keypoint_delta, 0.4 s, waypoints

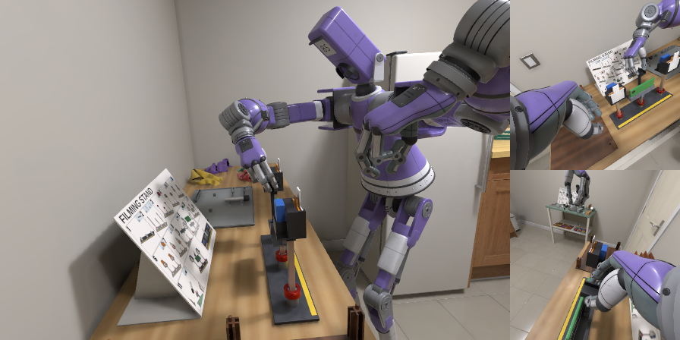R 28 223 699, 39 92 1, 0 1 -100, 23, tips 16 27 124, 24 64 125, 6 65 125, -10 43 56. L 203 123 443, 2 97 26, 100 0 -6, 13, tips 15 -33 124, 24 -60 126, 6 -61 125, -10 -40 66. Base. Camera 1283, -2 25 97, 100 6 0

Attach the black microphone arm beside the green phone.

R502499499495503486496502515t501513497i499491497m500496499r500500500 L500500500496500500505500500i500499500r500500500 B500500500
